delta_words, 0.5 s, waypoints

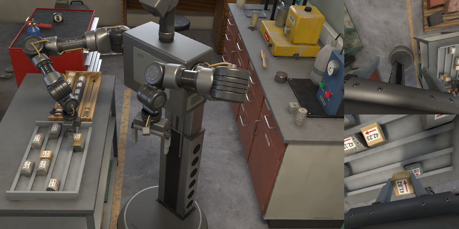R -413 1191 1344, 0 100 0, 2 0 100, 45. L -29 887 974, 0 100 0, -93 0 37, 110. Base. Camera 2128, 3 61 79, 100 -5 0

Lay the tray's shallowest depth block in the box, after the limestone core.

R left 1 away 1 tipaway 0 close 16 L left 2 away 1 tipaway 0 B500500486
